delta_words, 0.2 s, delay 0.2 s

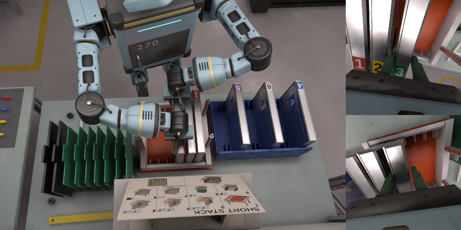R 37 1134 334, 3 100 0, -100 3 -5, 39. L 27 1133 510, 3 100 0, -100 3 -5, 39. Base. Camera 2119, 1 93 37, 100 -1 0

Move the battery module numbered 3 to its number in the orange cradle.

R left 1 up 22 near 1 tipaway 0 close 1 L up 21 tipaway 0 close 1 B500500500
